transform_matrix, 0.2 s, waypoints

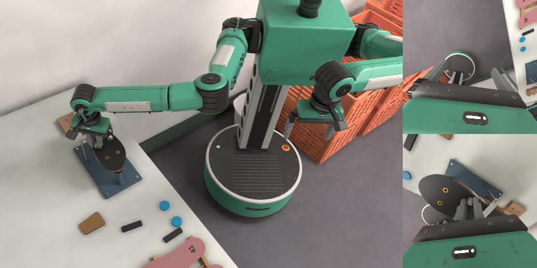R 451 -739 175, 0 0 -100, -23 -97 0, 16. L 570 -98 386, 0 0 -100, 0 -100 0, 110. Base. Camera 1189 -475 1125, -64 8 -77, 3 100 7
right matrix: 0.974 -0.228 0.004 0.451 -0.228 -0.974 -0.002 -0.739 0.005 0.001 -1.000 0.175; gripper: 0.016
left matrix: 1.000 0.001 -0.003 0.570 0.001 -1.000 0.002 -0.098 -0.003 -0.002 -1.000 0.386; gripper: 0.110
base: 0.000 0.000 0.000

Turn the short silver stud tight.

right matrix: 0.817 -0.576 0.002 0.451 -0.576 -0.817 -0.003 -0.739 0.003 0.001 -1.000 0.176; gripper: 0.009
left matrix: 1.000 0.001 -0.002 0.570 0.001 -1.000 0.001 -0.098 -0.002 -0.001 -1.000 0.386
